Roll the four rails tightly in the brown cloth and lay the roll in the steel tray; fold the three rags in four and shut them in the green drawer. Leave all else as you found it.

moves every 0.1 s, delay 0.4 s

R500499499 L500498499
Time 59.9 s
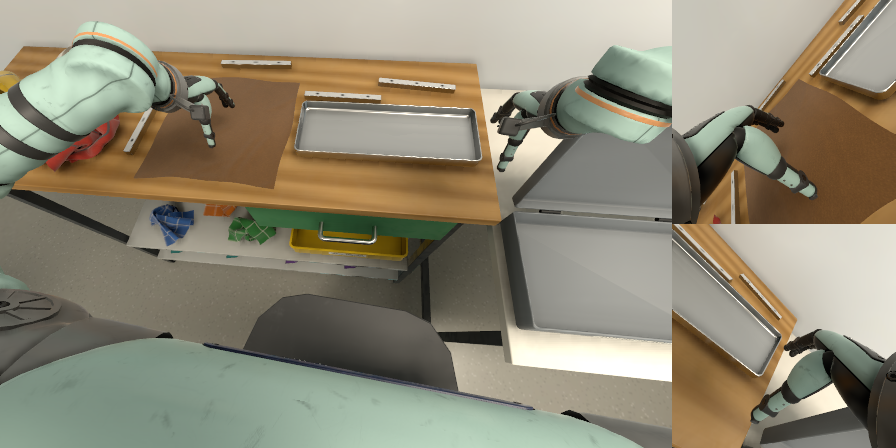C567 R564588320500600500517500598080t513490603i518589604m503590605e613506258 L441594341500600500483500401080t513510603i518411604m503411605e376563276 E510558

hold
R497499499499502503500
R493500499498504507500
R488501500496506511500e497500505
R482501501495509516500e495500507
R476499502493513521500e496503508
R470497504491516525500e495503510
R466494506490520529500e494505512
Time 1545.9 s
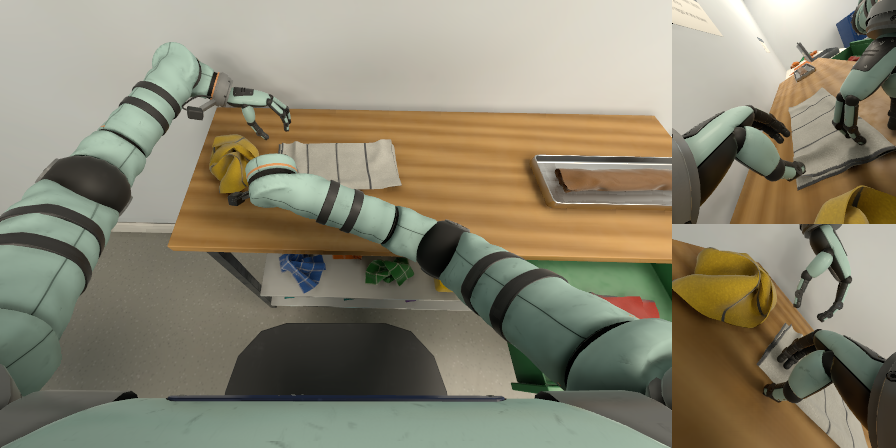C561 R470622337499599512496488599034t513516605i518563606m503562605e542595285 L464607365536592483408532477039t512487604i518435605m503434605e415572298 E500555

R500500504m500502500
R501500505499500500500t500495499i500504500m500505500
R501500505t501496499
R501501504497500500500i500503500
R501502502495500500500t500504500i500498500m500498500
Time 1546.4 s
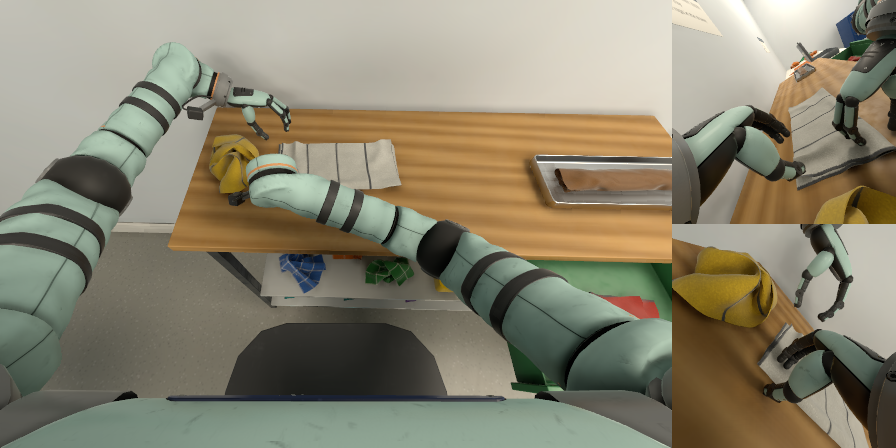C561 R470622338499599512496488599037t512514605i518564606m503564605e541595286 L464607365536592483408532477039t512487604i518435605m503434605e415572298 E500555

R501502501t500507501i500497500m500498500
R501501502t501513500i500493499m500497499
R501501503t501518498i500491498m500496499
R501501503502501500500t501516498i500493499
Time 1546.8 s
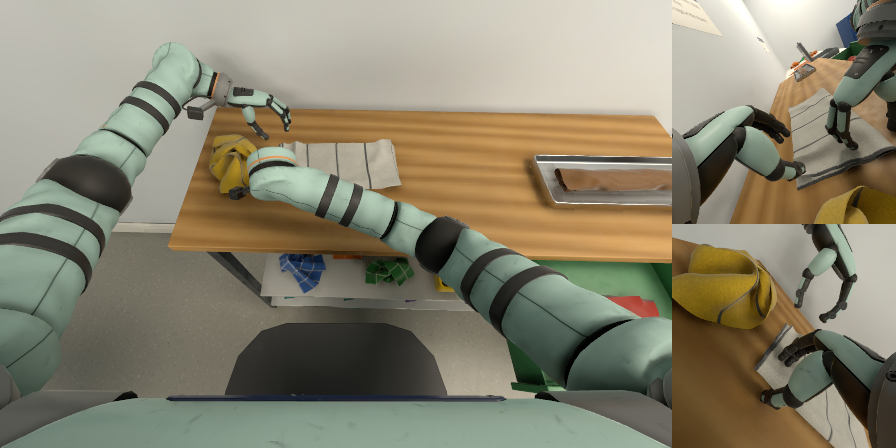C561 R470622340499600507496493600047t513508604i518567606m503568605e540593287 L464607365536592483408532477039t512487604i518435605m503434605e415572298 E500555

R501501503t501515498i500493499m500495500
R501500502502500500500t501512498i500493499m500494500
R502500502502500500500t501510498i500493499m500494499
R501499502502500500500t501508498i500494499m500494499
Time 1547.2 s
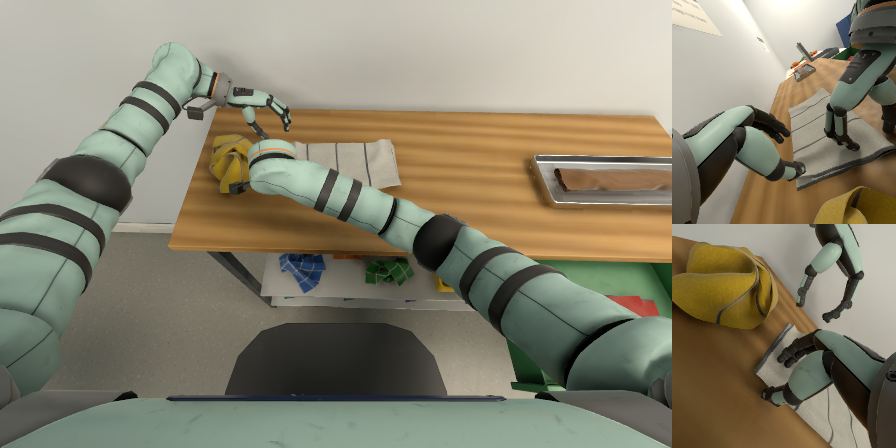C561 R470623341499600505496495600031t513518604i518559604m503563604e540593287 L464607365536592483408532477039t512487604i518435605m503434605e415572299 E500555

R501499501503500500500t500506498i500494499m500495499
R501499501503500500500m500496500
R501499501503500500500t500505499i499495499m500496500
R501499501504500500500i499495499
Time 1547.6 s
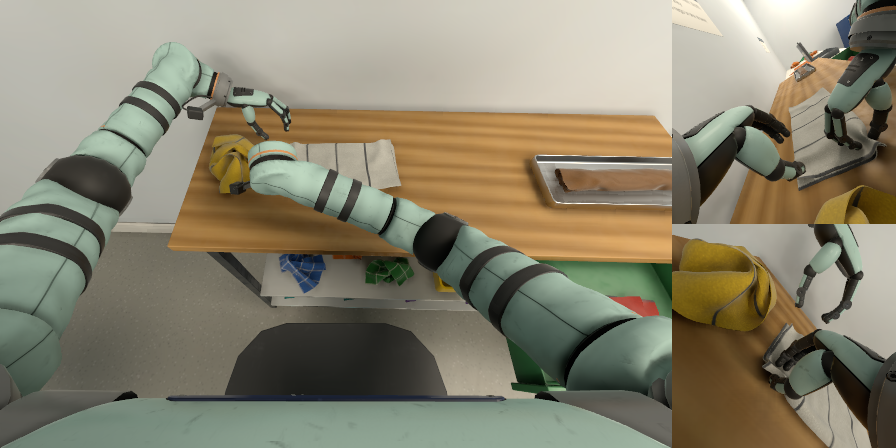C561 R470623342499600508497492600010t514531602i518552603m503557604e540592287 L464607365536592483408532477039t512487604i518435605m503434605e415572298 E500555

R501499500505500500500t501505499i500495499m500497500
R501498500505500500500t501506499i500494499m500497500
R501498500503500501500t501507498m500497499
Ri500494498m500497499
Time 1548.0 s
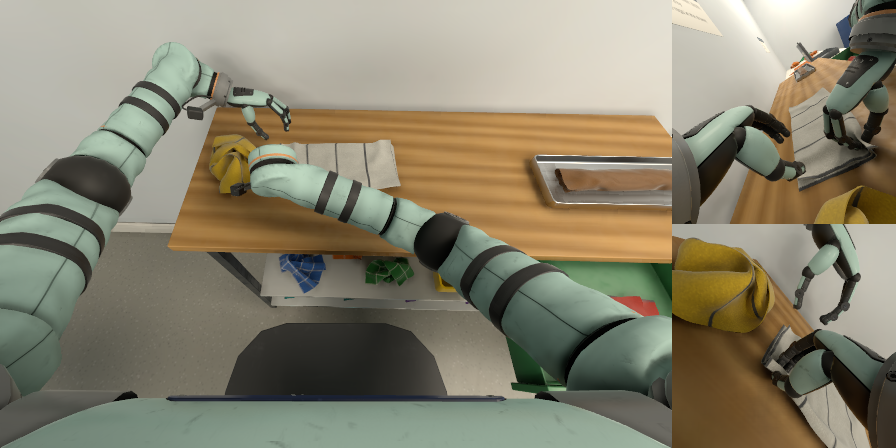C561 R470623343500599512496488599004t513534601i518549603m503552604e540593287 L464607365536592483408532477039t512487604i518435605m503434605e415572298 E500555

Rt501508497i500493497m500496499
hold
Ri499493498
Rt500509497
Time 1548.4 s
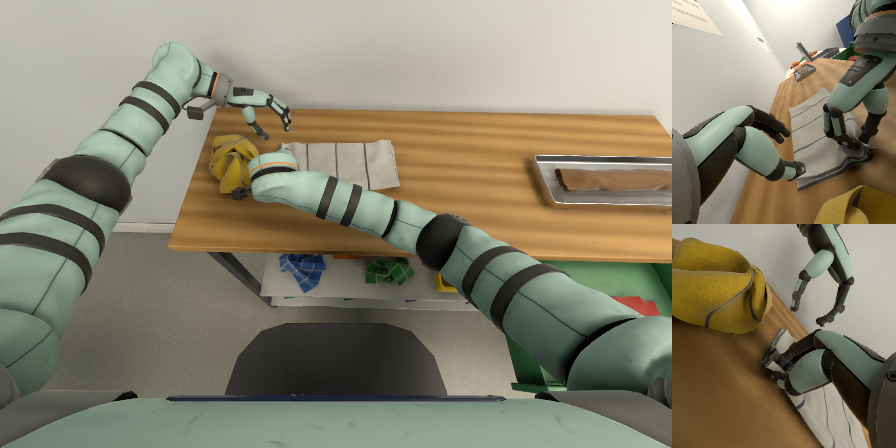C561 R470623344499598518497482598002t514534602i517547604m503550604e542593287 L464607365536592483408532477039t512487604i518435605m503434605e415572298 E500555

hold
R501497499503499501500i500492497m500497499
R502494499506498503500t501510496m500496499
R504491500508498504500e513500504
R503490500508498505500e513499504
R503491500508498505500e512500502
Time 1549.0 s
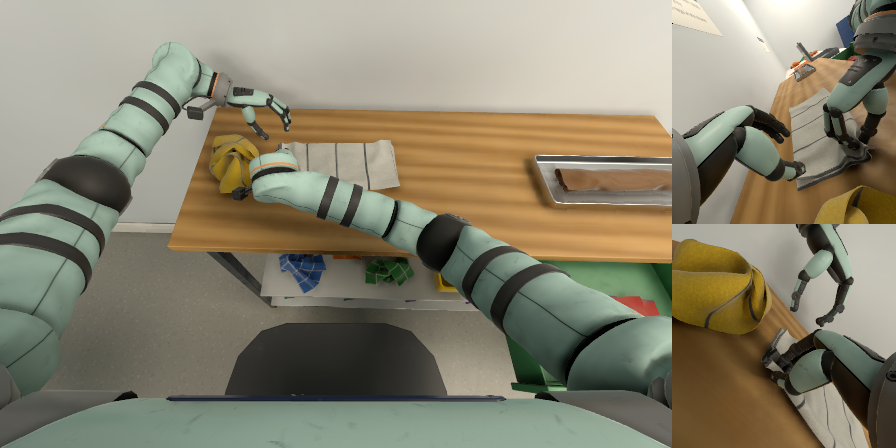C561 R470622344498598520496480598001t513534602i517547604m503548604e542593287 L464607365536592483408532477039t512487604i518435605m503434605e415572298 E500555

R503491500508498505500e512500501
R504491501509498505500e514500502
R505490502511497506500 L501499498
R506491503512496506500 L500500499
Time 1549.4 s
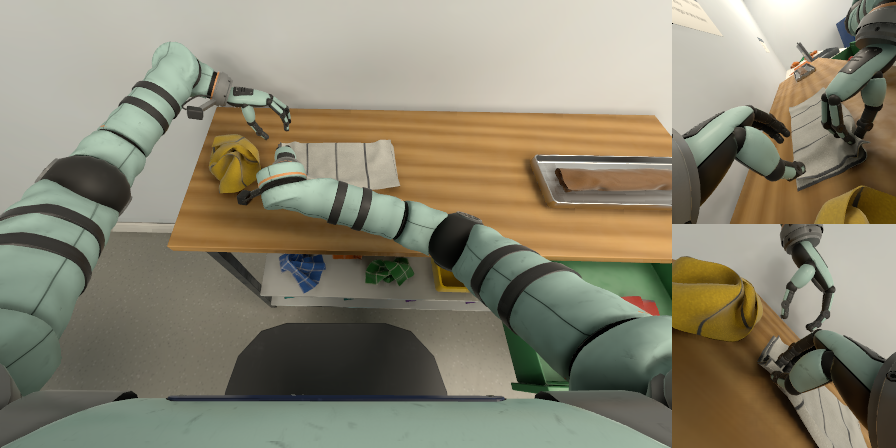C561 R470619345491595531495468595001t514534602i518547604m503547604e548594288 L464607365536592483408532477039t512487604i518435605m503434605e415572298 E500555

R506491503511495505500
R506491503511495505500 L501499499
R506491503512496506500 L500500499
R506491503512495506500
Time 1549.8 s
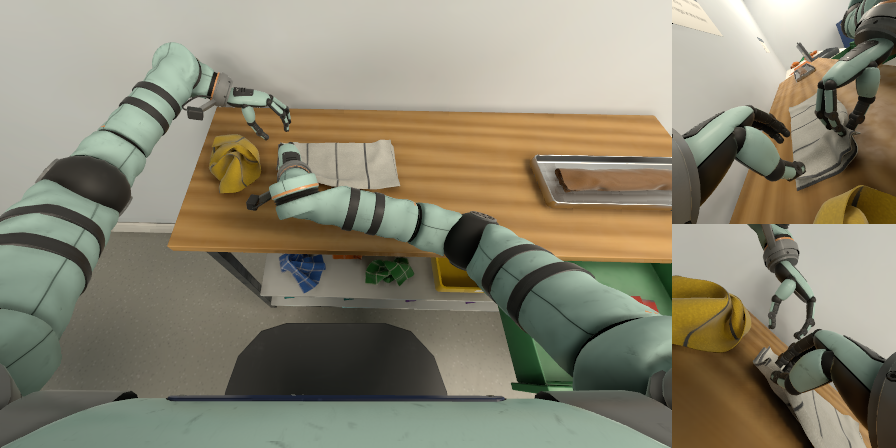C561 R472616346483588543494455589001t514534602i518547604m503548604e553594288 L464607365536592483408532477039t512487604i518435605m503434605e415572298 E500555

R506492503511495506500 L500499499
R506492504511496506500e513495503 L500499499
R506491503511496506500i499491497 L500499499
R504493502508496504500
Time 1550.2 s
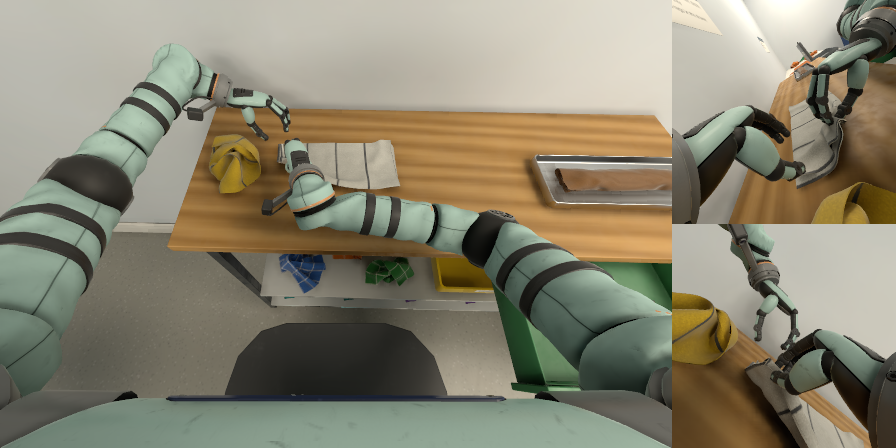C561 R473612348473578557492440579000t514534602i518547604m503548604e560594289 L463608365536592483408532477039t512487604i518435605m503434605e415572298 E500555

R502497500504498502500 L501499498
Rt500511496
R501498499
hold
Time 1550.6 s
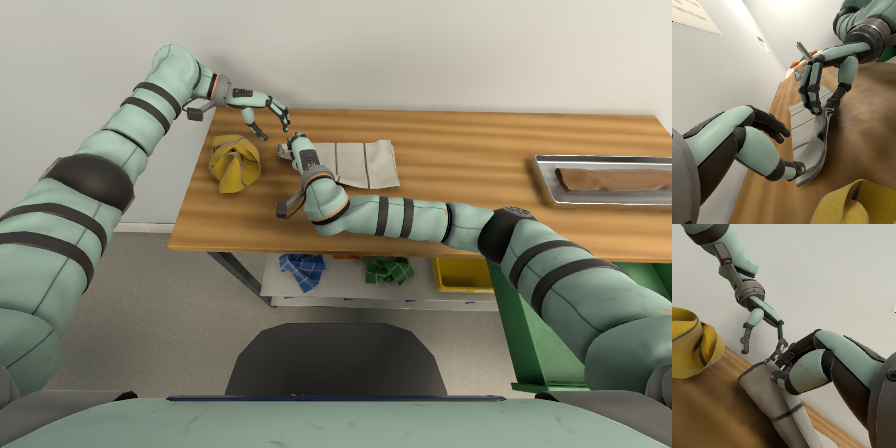C562 R475608350462565566493427567000t514534602i518547605m503547604e567592289 L463609366536592483408532477039t512487604i518435605m503434605e415572298 E500555

Rm501496498 L501499496500497500500t500501500
L502501492501494499500
L503503488502492499500i500499500m500499500
Rm500496499 L503503487501491499500
L503503488501490498500
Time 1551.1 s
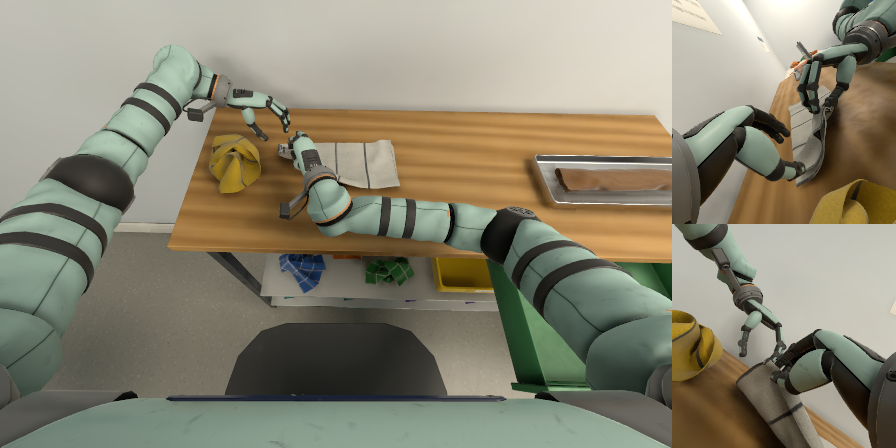C561 R476608350461564567493426567000t514534603i518547605m503547604e567592289 L463609366536592483408532477039t512487604i518435605m503434605e416572298 E500555

L503503489501490498500
Ri499490496 L503505490502490498500
L503510491502489499500
L504513492503489499500
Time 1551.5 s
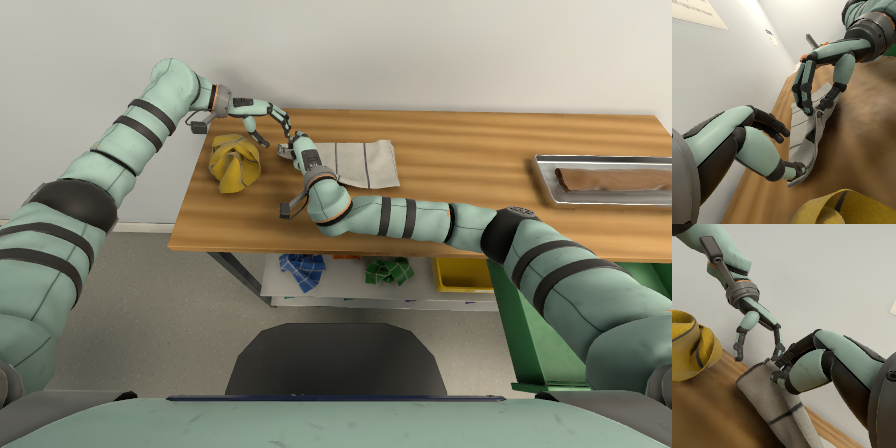C561 R476608350461564567493426567000t514534603i518547605m504547604e567592289 L464611361539592490412533465041t512487604i518434605m503434605e405580289 E500555

L504513492503488499500
L505509494502491499500
L509504497
L511501500
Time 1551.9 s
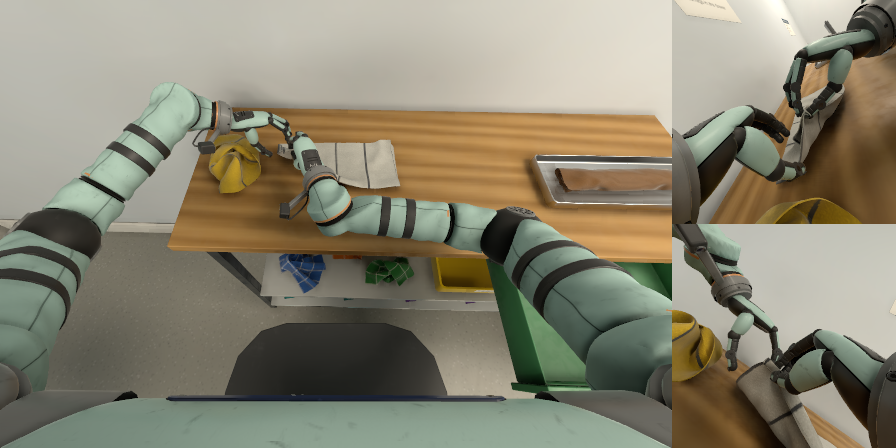C561 R476608350461564567493426567000t514534603i518547605m504547605e567592289 L465614358541591498419536454041t512487604i518434605m503433605e400584283 E500555

L511500501
L511500501
L511500501
L508499500
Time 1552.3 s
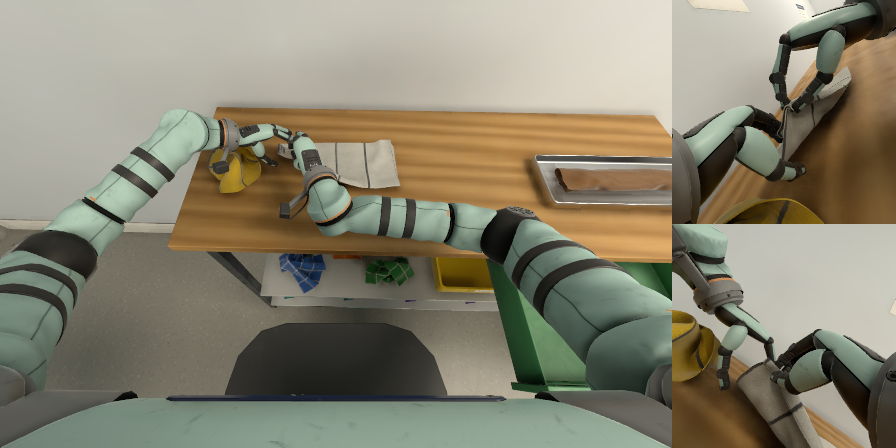C561 R476608351461564567493426567000t514534603i518547605m504547605e567592289 L468619357542590506425538445041t512487604i518434605m503433605e399589279 E500555

L504498499
hold
hold
R499502497499501499500 L502499498501503500500
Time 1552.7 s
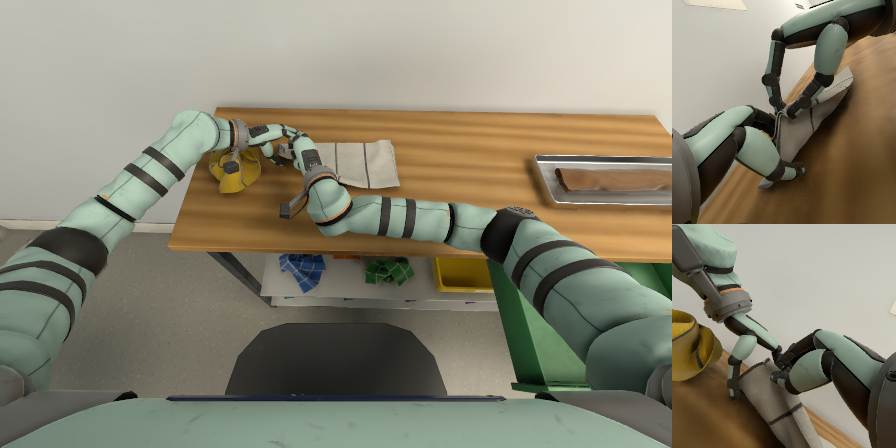C561 R476608350461564567493426567000t514534603i518547605m504547605e567592289 L472619358542590505425538446041t512487604i518434605m503433605e401589280 E500555

R497506494498501499500 L502498498502506501500
R497507493497501499500 L502498498502506501500
R497507494497501498500 L503498497502506501500
R497507494497501498500 L503498497502507501500
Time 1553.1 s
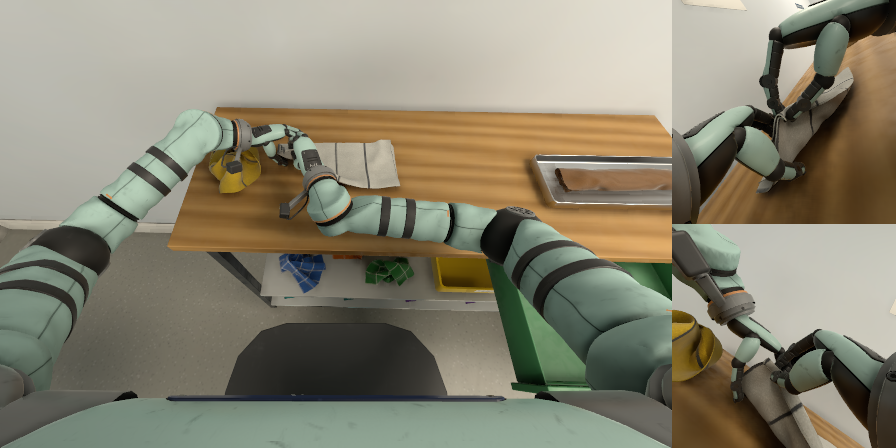C561 R476608350462564567493426567000t514534603i518547605m504547605e567593289 L473619358542590505425538446041t512487604i518434605m503433605e401589281 E500555

R497507494497501499500 L502498498502508502500
R497507494497501499500 L502498497503511502500
R498506494497501498500 L503499496504514503500
R497505493497501498500 L503499496505515503500
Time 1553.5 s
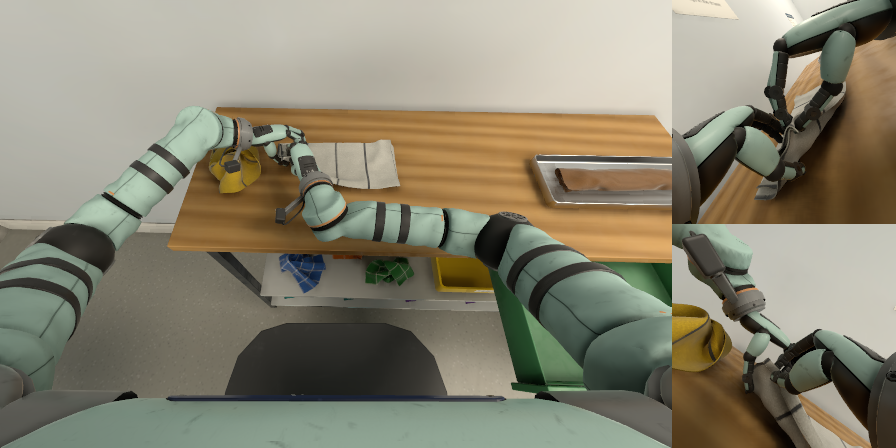C561 R474612348464567565492429570000t514534603i518547605m504547605e565594288 L474619357542591504420539454041t512487604i518434605m503433605e403589282 E500555

R497506493497501499500e494501500 L502498495505516503500
R497506494497501499500 L502498495504516503500
R497505494498501499500 L503498496504515503500
R499502495t500507498i499494498m500498499 L502498497503510502500
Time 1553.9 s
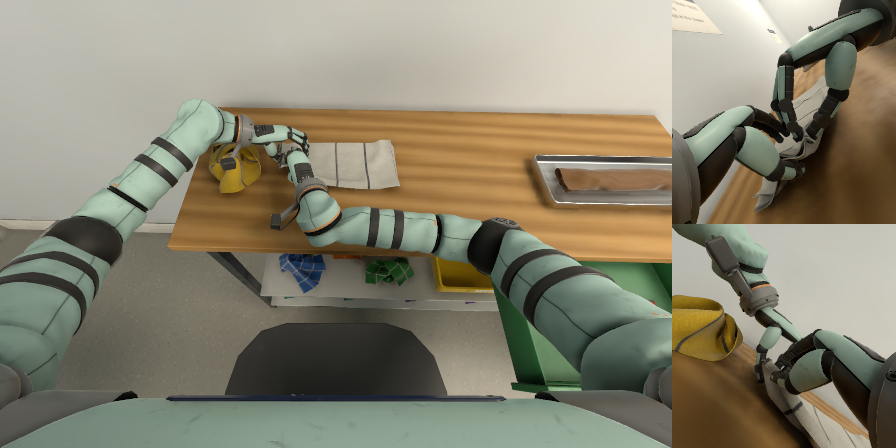C561 R473616346467571562492432573000t514534603i518547605m504547605e563596286 L474619356539592502413538469041t512487604i518434605m503433605e406588284 E500555

R500498497t499499500i500500499m500502500
R501497497t499489501i500509500m500509500
R501496496t499493501i500505500m500504500
R503494491499498500500t499489502i500509501m500508501
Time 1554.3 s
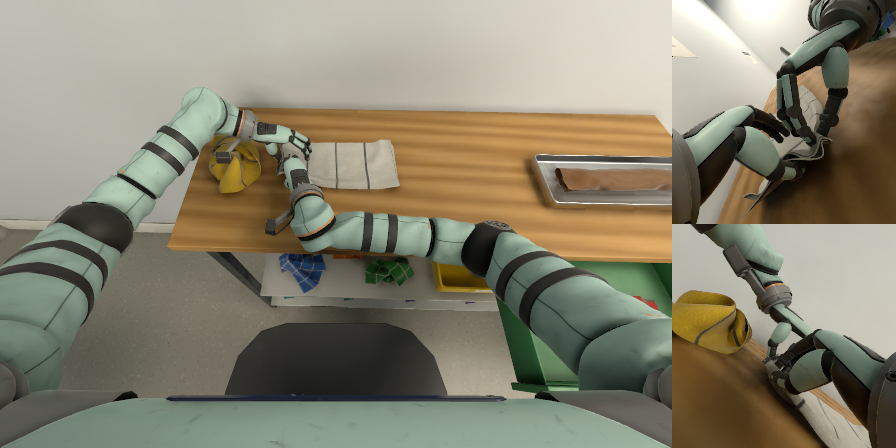C562 R471619343469574560492435576000t514534603i518547605m504547605e560597285 L475619354536593499407536494041t512487604i518434605m503433605e410585289 E500555

R505493485499496501500t500496501i500504501m500503501
R506492482500496502500t500496500i500504500m500504500
R506492481500496501500i500501500e512500498
R506492481500496501500t500498500i500502500m500502500e512499499
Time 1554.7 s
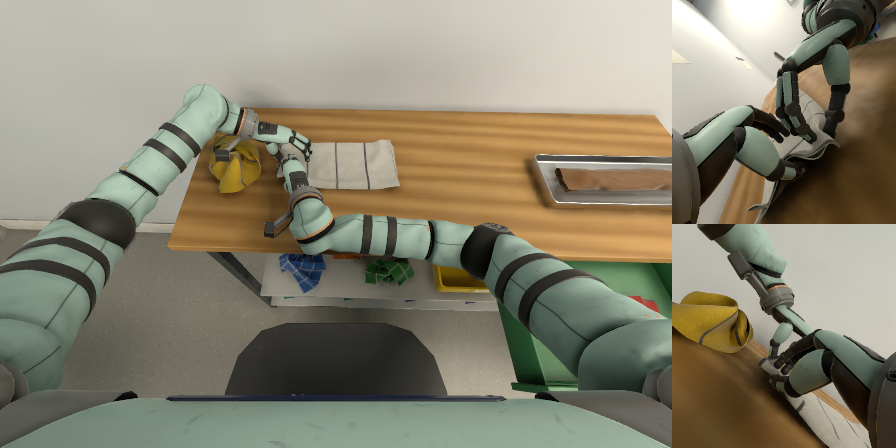C561 R471618342469574560492435576012t513527604i518552605m504552605e560598285 L475619354535594499406535497041t512487604i518434605m503433605e411585289 E500555

R506493483500497501500i500501500e511500498
R503495489500498501500
hold
hold
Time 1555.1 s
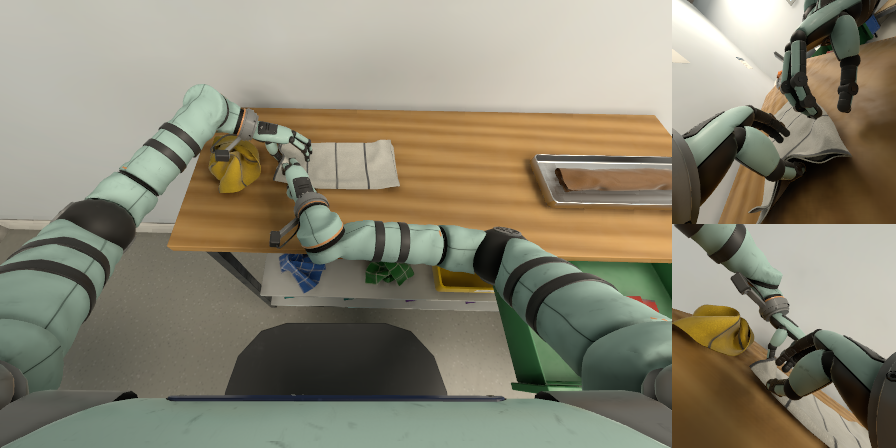C561 R473616335465574557488436576022t513522604i518557605m503556605e565599284 L475619354535594499406535497041t512487604i518434605m503433605e410585289 E500555

hold
R511494493498497498500i500501500 L501497499501500497500t500498500i500502500m500502500
R521490487495493497500t500499500m500501500 L502495499502501493500t501496500m500501500
R525489486494492497500e532483505 L503495499502501491500t500498500m500502500
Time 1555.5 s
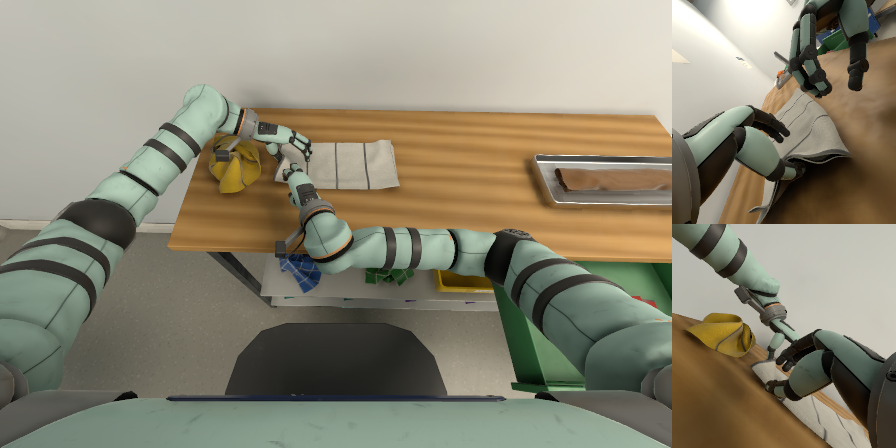C561 R474614331462574556487436576024t512521605i518557605m503558605e569599283 L475619354535594499406535497041t512487604i518434605m503433605e411585289 E500555

R526489486494492496500t500498500i500502500m500502500e534479506 L503496499502501491500t500495500i500505500m500505500
R533489487493489495500i500501500e543469506 L500496499502501495500i500505500
R541490488493486494500t500498500i500502500m500502500e554456504 L497497498t500493500i500507500m500507500
R545491490493484492500 L497497498t500490500i500510500m500510500
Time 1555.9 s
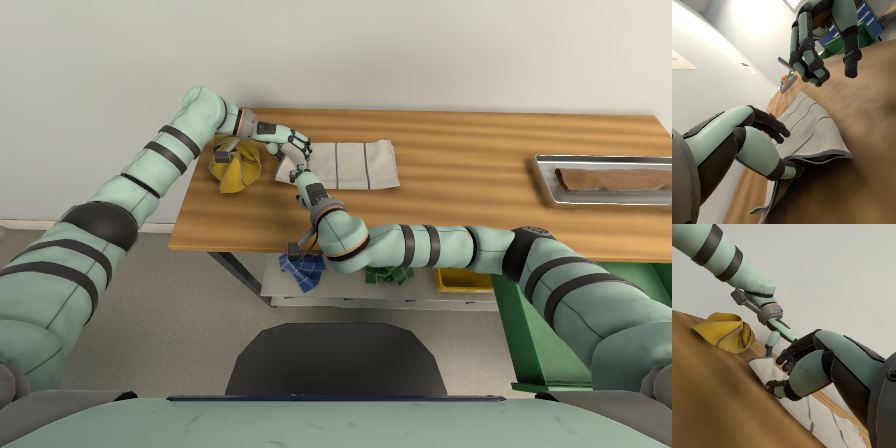C561 R480612327461577550480440577025t512521605i518558605m503558605e575597283 L476618354542591500409542499038t513485604i518435605m503435605e411586289 E500555

R546493492493483491500t500498500i500502500m500502500 L497498499t500498500i500502500m500501500
R546494494494483491500 L497499499t501492498i500506498m500503499
R545495494494484491500t500498500i500502500m500502500 L497499498t500498500i500504500m500504500
R540495496495485491500 Lt500497500m500505500
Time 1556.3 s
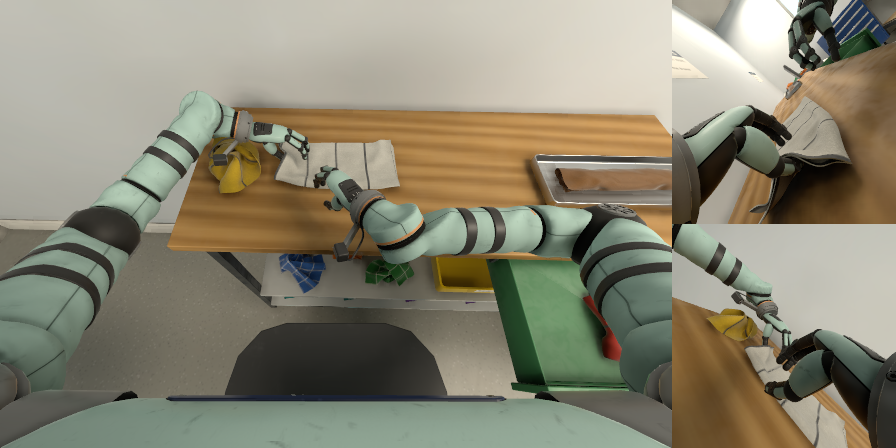C561 R495608321460585535461450577029t512519605i518560605m503560605e593584285 L475617354547588501412547500026t513480604i518441605m503441605e411588288 E500555

R533495497496488491500 Lt500499501m500504500
R520497498497493494500 Lt500497500i500505500m500505500
Lt500496500i500506500m500505500
Lt500496500i500506500m500505500
